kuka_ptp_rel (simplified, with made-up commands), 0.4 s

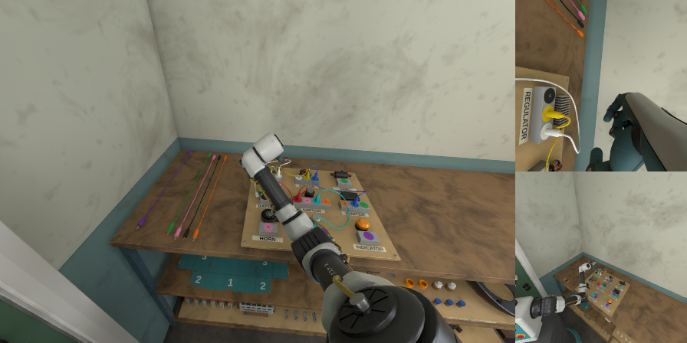R joints 34 33 89 -9 -75 -18, 547 -577 137, -4 -75 -66, 100 -9 4, 26, tips 17 18 106, 16 76 107, 6 43 75, -10 40 66, -22 39 59. Torso joints 309. Base. Head -41 34. Camera 91 -63 561, 59 -54 -60, -65 -76 4

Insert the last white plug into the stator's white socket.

PTP_REL {A1 0.53, A2 0.26, A3 0.02, A4 1.00, A5 -0.77, A6 -0.18}
GRIP(21.8)
SET_thumb({thumb_x -0.1, thumb_y 4.4, thumb_z 0.0})
SET_index({index_x 0.0, index_y -5.0, index_z -0.1})
